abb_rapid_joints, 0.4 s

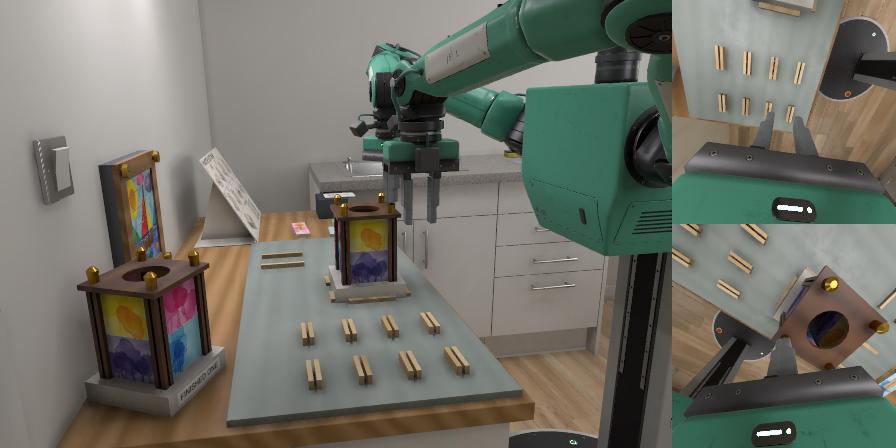R joints 119 31 -106 117 -68 79 -144, 461 -83 1028, 0 0 -100, 71 -71 0, 0. L joints 124 37 -111 119 114 -78 -15, 464 130 1037, 0 0 -100, -100 0 0, 29. Torso joints 576. Base. Camera 688 881 1225, -11 -96 -25, -99 12 -3
T_ROB_R: MoveAbsJ [119.2,30.9,-106.4,117.4,-68.1,78.6,-144.3], vmax, fine, tool0;
T_ROB_R: g_MoveTo 0.0;
T_ROB_L: MoveAbsJ [123.7,37.1,-111.0,119.2,113.7,-78.1,-15.1], vmax, fine, tool0;
T_ROB_L: g_MoveTo 28.5;
Set_torso [575.9];
Set_base [0.0,0.0,0.0];

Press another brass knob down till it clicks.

T_ROB_R: MoveAbsJ [119.7,30.3,-106.1,111.9,-66.6,80.7,-149.0], vmax, fine, tool0;
T_ROB_L: MoveAbsJ [124.1,37.3,-110.7,119.4,114.1,-78.4,-15.1], vmax, fine, tool0;
Set_torso [573.9];
Set_base [0.0,0.1,0.0];
